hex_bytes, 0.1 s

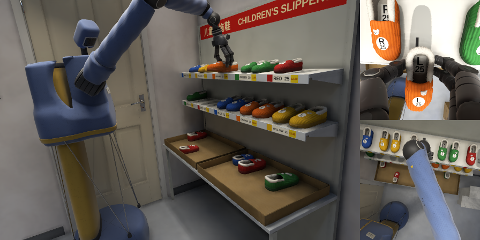R 279 38 1432, 23 97 11, 42 0 -91, 54, tips 0 -39 176, 15 38 178, -15 38 178. Base. Camera 729, -2 26 97, 100 9 0

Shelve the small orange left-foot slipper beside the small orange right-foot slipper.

9177FB863800800800BD7800800800800800800800800800800800800
